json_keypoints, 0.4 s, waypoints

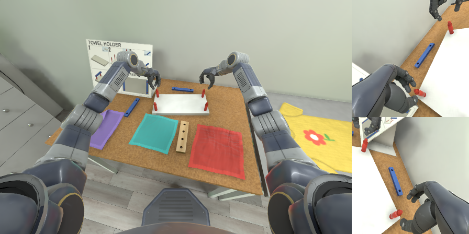R 720 -185 925, 7 3 -100, 83 55 8, 47, tips 15 16 124, 24 77 126, 6 77 125, -10 40 66, -22 39 59. L 704 127 925, 1 -2 -100, -83 56 -2, 15, tips 14 -30 124, 25 -63 126, 6 -57 123, -10 -41 63, -22 -39 57. Base. Head 0 52. Camera 111 0 1373, 62 0 -79, 0 -100 0
{"right": {"points": [711.6, -189.0, 1044.9, 692.8, -203.4, 922.6, 748.0, -166.4, 928.0], "thumb": [15.4, 15.7, 124.1], "index": [23.7, 77.3, 125.6], "middle": [5.9, 77.3, 125.5], "ring": [-9.9, 40.0, 66.1], "little": [-21.6, 38.7, 59.5]}, "left": {"points": [702.1, 128.8, 1045.3, 689.4, 136.5, 924.9, 718.4, 117.0, 925.7], "thumb": [14.4, -29.9, 124.2], "index": [24.7, -63.0, 125.8], "middle": [5.6, -56.8, 123.1], "ring": [-9.6, -40.6, 63.3], "little": [-21.6, -39.3, 56.8]}, "base": [0.0, 0.0, 0.000], "head": [0.001, 0.901]}

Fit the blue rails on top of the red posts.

{"right": {"points": [711.5, -188.4, 1044.8, 692.8, -202.7, 922.6, 747.9, -165.8, 927.9], "thumb": [15.4, 15.3, 124.2], "index": [23.7, 77.3, 125.7], "middle": [5.9, 77.7, 125.3], "ring": [-10.0, 39.9, 66.1], "little": [-21.4, 38.6, 59.6]}, "left": {"points": [555.0, 129.2, 1050.2, 529.0, 145.7, 929.6, 583.6, 108.8, 930.9], "thumb": [15.4, -15.9, 124.3], "index": [23.7, -77.1, 124.8], "middle": [6.6, -76.8, 125.1], "ring": [-9.6, -40.6, 65.1], "little": [-21.5, -39.3, 58.6]}, "base": [-0.1, 0.0, 0.000]}
